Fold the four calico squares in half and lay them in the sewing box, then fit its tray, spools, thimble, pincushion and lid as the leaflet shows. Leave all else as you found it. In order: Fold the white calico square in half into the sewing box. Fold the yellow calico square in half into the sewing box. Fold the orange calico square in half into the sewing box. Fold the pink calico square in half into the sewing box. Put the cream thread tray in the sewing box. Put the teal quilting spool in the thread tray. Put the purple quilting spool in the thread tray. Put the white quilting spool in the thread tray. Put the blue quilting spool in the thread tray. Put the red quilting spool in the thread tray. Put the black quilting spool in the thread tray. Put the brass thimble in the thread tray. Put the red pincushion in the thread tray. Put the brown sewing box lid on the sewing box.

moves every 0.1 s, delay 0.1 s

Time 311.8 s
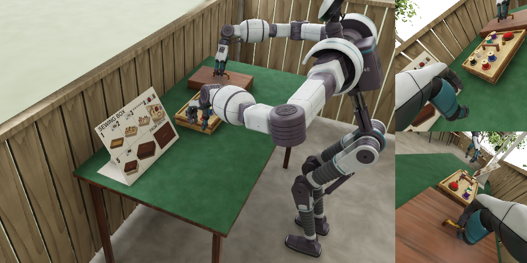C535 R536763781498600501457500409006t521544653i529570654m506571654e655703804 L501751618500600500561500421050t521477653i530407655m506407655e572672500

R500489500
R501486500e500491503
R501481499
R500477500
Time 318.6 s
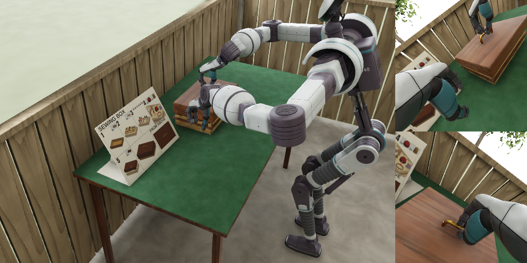C535 R512743698499600499411500546006t520545652i529570654m505572655e608695778 L501751618500600500561500421050t521477653i530407655m506407655e572672500

R500502499
R501502500
R501501500
R500501500
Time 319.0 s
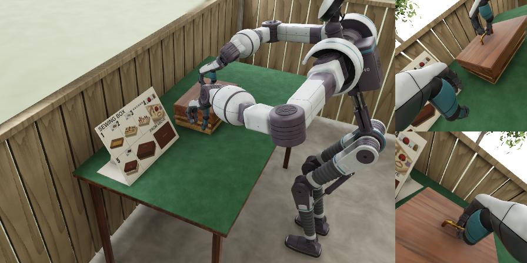C535 R512745698500600500411500546006t520545652i529570654m505572655e607695777 L501751618500600500561500421050t521477653i530407655m506407655e572672500

R500502500m501492496
R500502500
R500502500
R500502500
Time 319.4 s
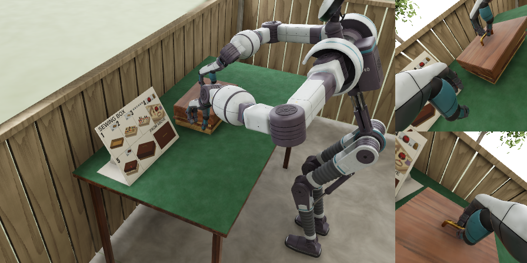C535 R512746698500600500411500546006t520545652i529570654m506572655e607696777 L501751618500600500561500421050t521477653i530407655m506407655e572672500

R501502500
R500498500
R500498500
hold
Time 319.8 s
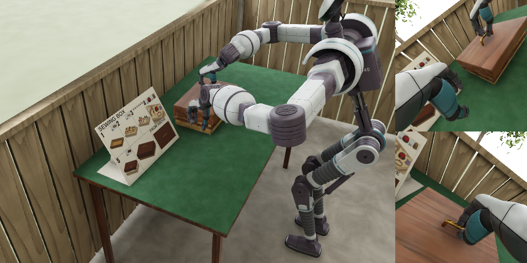C535 R512746698500600500411500546006t520545652i529570654m506572655e607697777 L501751618500600500561500421050t521477653i530407655m506407655e572672500

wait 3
R501498500t503522493m500492497
R501497500
R500497499500501500500
R500497499
R500498499500501500500
